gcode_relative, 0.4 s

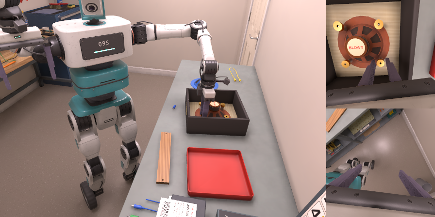R 297 -325 360, 0 0 -100, 0 -100 0, 128. L 480 346 57, 0 0 -100, 85 -53 0, 34. Base. Camera 1123 -366 717, -68 49 -55, 57 82 2

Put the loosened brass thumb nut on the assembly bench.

T2 G91 G1 X-0.5 Y0.0 Z0.5 A-0.1 B-0.1 C-47.4 S34.4
